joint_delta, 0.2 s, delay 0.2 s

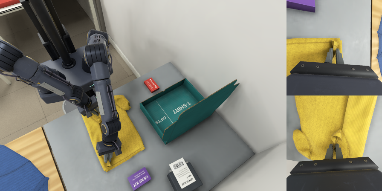R joints -29 43 -1 121 -33 14 58, 369 13 33, 13 26 -96, 3 -97 -25, 8. L joints -28 67 -20 71 32 29 -13, 631 -57 27, 31 -39 -87, -16 -92 36, 10. Torso joints 444. Base. Camera 887 -8 985, -43 27 -86, 53 85 0

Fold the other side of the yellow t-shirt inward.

R471512497483480524544528 L445515429493474518568527 B500500500
